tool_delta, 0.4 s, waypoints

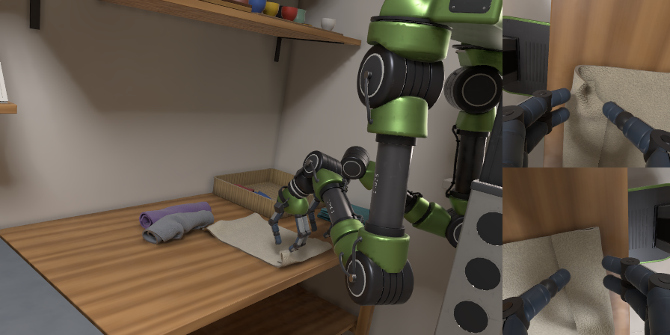R 275 468 1275, 1 100 -1, 71 -2 -71, 34, tips 0 -26 146, 12 25 147, -12 25 147. L 159 468 1141, 1 100 -1, -78 2 63, 34, tips 0 26 146, 12 -25 147, -12 -25 147. Base. Camera 533, 3 23 97, 99 -13 0

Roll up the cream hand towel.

R500514537507500500499t500500500i500499500m500500500 L493484536492499501501t500500500i500501500m500501500 B500500500
